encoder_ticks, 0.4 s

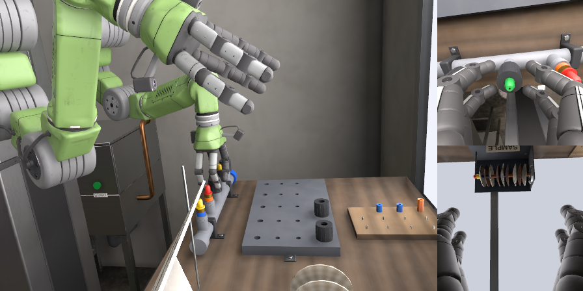R joints 30 -3 57 98 68 -124 -61, 568 -363 367, 82 0 -57, 0 100 0, 126, tips 18 -74 147, 18 74 147, -18 74 147, -18 -74 147. L joints -23 -42 88 59 131 133 -123, 390 62 77, 0 0 -100, -12 -99 0, 38, tips 20 27 146, 18 -27 147, -18 -26 146, -18 26 146. Torso joints 714. Base. Camera 614 -794 409, -22 94 -26, 97 20 -10
2392,2012,2699,3158,2817,642,1352,126,18,-74,147,18,74,147,-18,74,147,-18,-74,147,1781,1569,3050,2724,3536,3564,651,38,20,27,146,18,-27,147,-18,-26,146,-18,26,146,714,0,0,2048

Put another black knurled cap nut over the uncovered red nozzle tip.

2392,2009,2705,3155,2818,641,1353,126,18,-74,147,18,74,147,-18,74,147,-18,-74,147,1782,1570,3095,2712,3491,3626,642,41,18,30,147,18,-28,147,-18,-29,146,-18,28,147,714,0,0,2048
